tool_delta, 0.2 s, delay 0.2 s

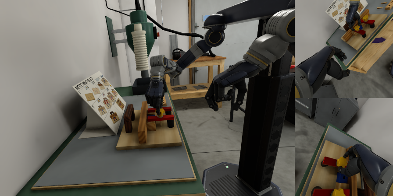R 26 297 653, 0 100 0, -30 0 -96, 19, tips 15 23 124, 15 71 125, 7 44 64, -10 41 57, -22 41 52. L 216 201 427, 0 100 0, 94 0 -34, 38, tips 15 -20 124, 24 -73 125, 7 -73 125, -10 -40 66, -21 -39 60. Base. Camera 417, -4 33 94, 99 11 0

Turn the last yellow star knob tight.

R500499501500500599486t502509498i501489498m500501499r500501499l500501499 L500500500500500500501t500500500i500500500r500500500l501500499 B500500500
